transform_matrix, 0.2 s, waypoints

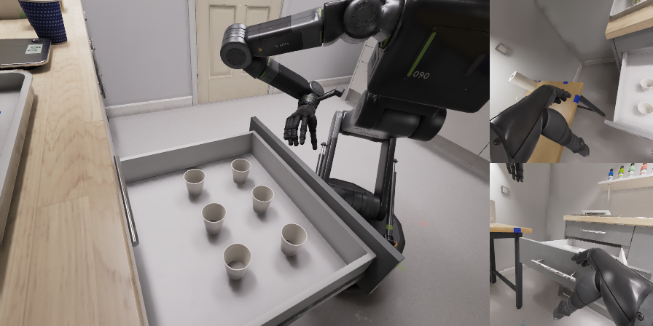R 191 -264 76, 67 32 -67, 73 -45 51, 96, tips 15 -12 123, 21 106 124, 4 106 125, -13 107 122, -28 104 102. L 500 -63 395, 0 0 -100, -100 0 0, 96, tips 15 12 123, 21 -106 124, 4 -106 125, -13 -107 122, -28 -104 102. Camera 843 -305 485, -76 -17 -63, -29 95 9
right matrix: 0.136 0.734 0.665 0.191 0.837 -0.445 0.319 -0.264 0.531 0.513 -0.675 0.076; gripper: 0.096; thumb: 0.015 -0.012 0.123; index: 0.021 0.106 0.124; middle: 0.004 0.106 0.125; ring: -0.013 0.107 0.122; little: -0.028 0.104 0.102
left matrix: 0.002 -1.000 -0.002 0.500 -1.000 -0.002 0.001 -0.063 -0.001 0.002 -1.000 0.395; gripper: 0.096; thumb: 0.015 0.012 0.123; index: 0.021 -0.106 0.124; middle: 0.004 -0.106 0.125; ring: -0.013 -0.107 0.122; little: -0.028 -0.104 0.102

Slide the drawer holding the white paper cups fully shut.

right matrix: 0.171 0.723 0.669 0.194 0.830 -0.472 0.298 -0.261 0.531 0.504 -0.681 0.066
left matrix: 0.002 -1.000 -0.002 0.499 -1.000 -0.002 0.000 -0.063 0.000 0.002 -1.000 0.395
